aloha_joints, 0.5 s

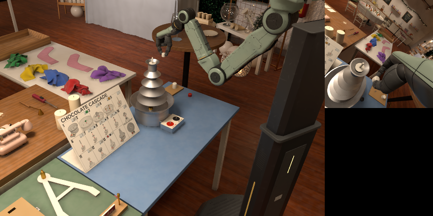R joints -22 28 114 2 -106 -3, 615 242 423, 1 -1 -100, 90 43 0, 6, tips 20 39 149, 22 73 150, 8 54 76, -13 52 67. Torso joints 828. Base. Camera -770 996 1113, 73 -40 -56, -46 -89 3
[-0.385, 0.496, 1.998, 0.027, -1.844, -0.052, 0.05, 0.020, 0.039, 0.149, 0.022, 0.073, 0.150, 0.008, 0.054, 0.076, -0.013, 0.052, 0.067, 0.828, 0.000, 0.000, 0.000]

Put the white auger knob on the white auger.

[-0.529, 0.583, 1.915, -0.059, -1.850, 0.039, 0.00, 0.022, 0.052, 0.145, 0.023, 0.060, 0.146, 0.008, 0.054, 0.076, -0.013, 0.052, 0.067, 0.828, 0.000, 0.000, 0.000]
